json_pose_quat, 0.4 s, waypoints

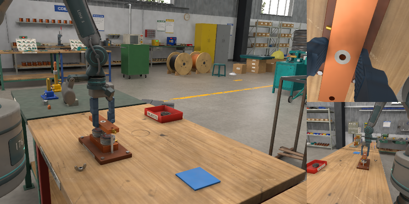R 429 38 108, -1 0 -100, -93 -37 1, 44. Base. Camera 444 -904 432, 20 95 -25, 98 -20 2
{"arm": {"position": [0.429, 0.038, 0.108], "rotation": [0.004, 0.828, -0.561, -0.004], "gripper": 0.044}, "base": [0.000, 0.000, 0.000]}

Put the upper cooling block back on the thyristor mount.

{"arm": {"position": [0.429, 0.038, 0.095], "rotation": [0.001, 0.828, -0.561, -0.001], "gripper": 0.028}}
